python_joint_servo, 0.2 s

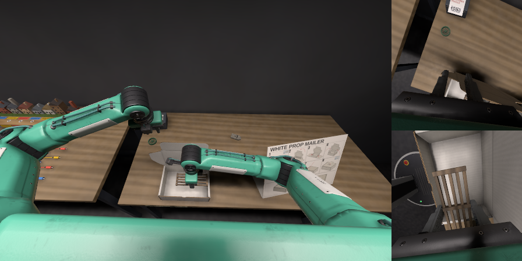R joints 47 15 -81 113 50 -102 -1, 377 28 140, 0 0 -100, 100 1 0, 57. L joints 65 47 -65 128 62 -104 83, 504 200 336, 30 7 -95, 20 -98 -1, 35. Torso joints 794. Base. Camera 133 4 782, 65 2 -76, 3 -100 0
right.servo_j([0.814, 0.269, -1.409, 1.971, 0.866, -1.777, -0.018])
right.gripper.move(0.057)
left.servo_j([1.134, 0.813, -1.128, 2.241, 1.074, -1.823, 1.451])
left.gripper.move(0.035)
torso.move(0.794)
base.move(0.000, 0.000, 0.000)

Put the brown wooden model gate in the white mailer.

right.servo_j([0.796, 0.178, -1.439, 1.880, 0.822, -1.758, 0.004])
right.gripper.move(0.054)
